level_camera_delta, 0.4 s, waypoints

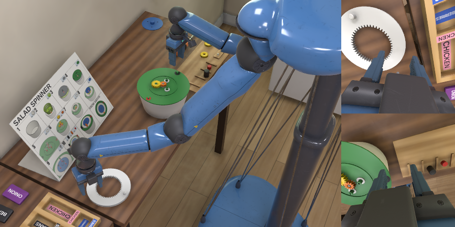R 30 1307 1508, 0 100 -1, 57 1 82, 52. L -283 1401 915, 0 100 0, -86 0 -51, 56. Base. Camera 1458, 0 74 67, 100 0 0

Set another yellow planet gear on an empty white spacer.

R579540610501529500500 L500500500 B500500500
